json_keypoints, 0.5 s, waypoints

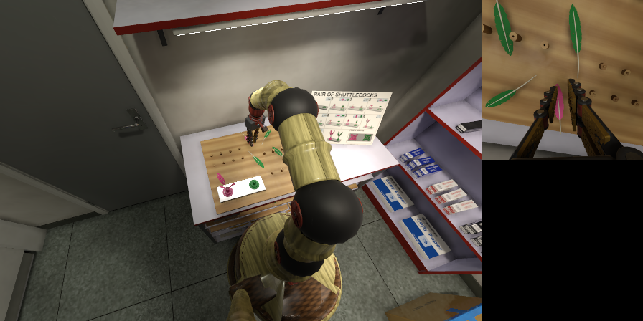R 614 -122 69, -3 5 -100, -23 97 6, 19. Camera 41 166 898, 49 -19 -85, -35 -94 0
{"arm": {"points": [618.6, -127.5, 189.1, 618.9, -140.6, 68.2, 610.1, -102.5, 70.4]}}

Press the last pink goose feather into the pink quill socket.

{"arm": {"points": [634.1, -131.2, 168.9, 639.7, -156.2, 48.9, 626.3, -106.9, 49.0]}}
